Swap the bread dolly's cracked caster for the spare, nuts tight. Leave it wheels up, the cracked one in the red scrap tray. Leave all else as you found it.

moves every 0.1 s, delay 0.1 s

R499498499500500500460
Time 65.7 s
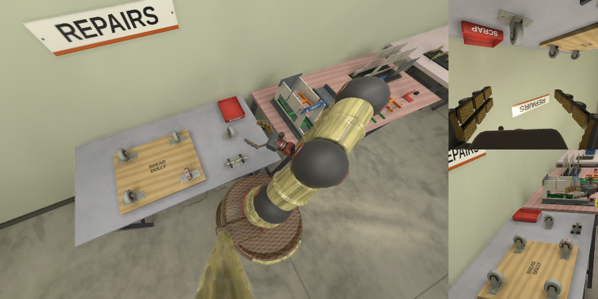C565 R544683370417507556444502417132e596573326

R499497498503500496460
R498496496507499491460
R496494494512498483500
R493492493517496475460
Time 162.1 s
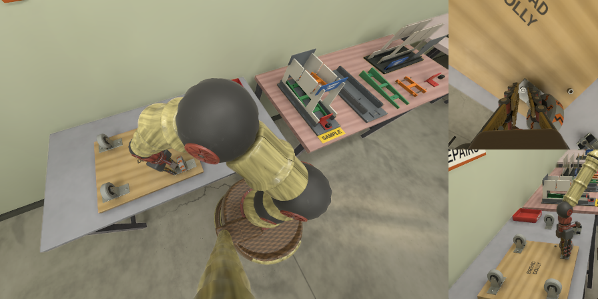C565 R441683312508600504550493586020e505539283

R502498499504561503500
R502498499504561502500
R502499499504561502500
R501499500504561503500
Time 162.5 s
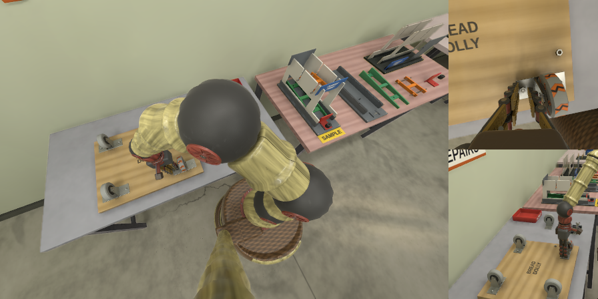C565 R441683312507600504598492516020e505539282

R501498500504561503500
R501498499504561503500
R501498499504560502500
R501498499504554502500
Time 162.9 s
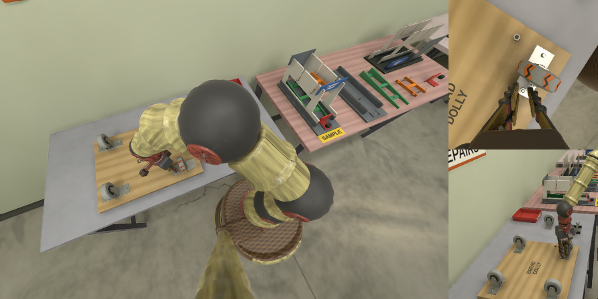C565 R441683313507600503575497434020e506539282

R501498499503544502500
R501498499502526502500
R501498499501510501500
hold
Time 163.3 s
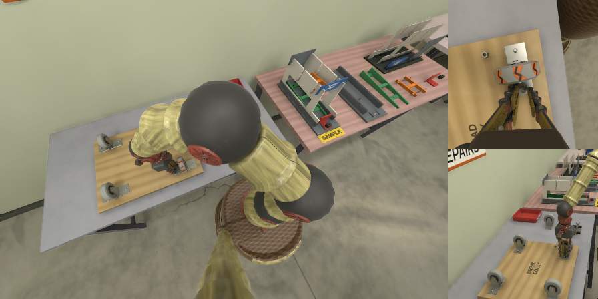C565 R441683312507600503523502403020e506540282

hold
R501499500499481499500
R501499500497463498500
R501499500497455498500
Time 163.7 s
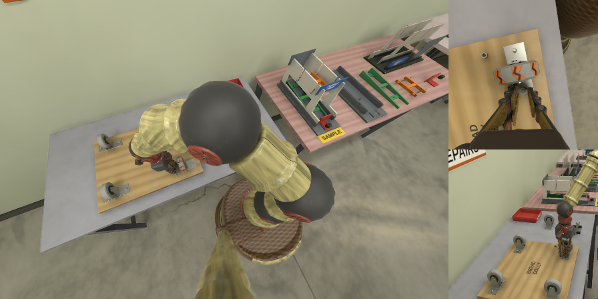C565 R441683313507600504530501405020e506540282

R501499500497458498500
R502503499498473499500
R502507499499489500480
hold
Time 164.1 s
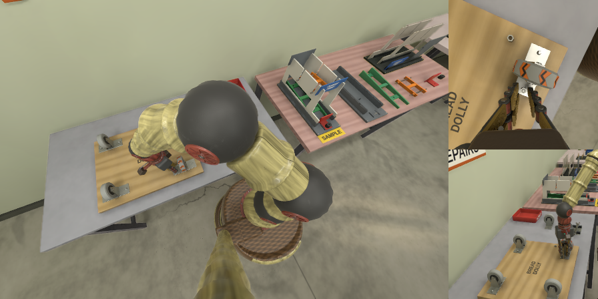C565 R441684313508600503576496435020e505540283

R501501500
hold
hold
hold
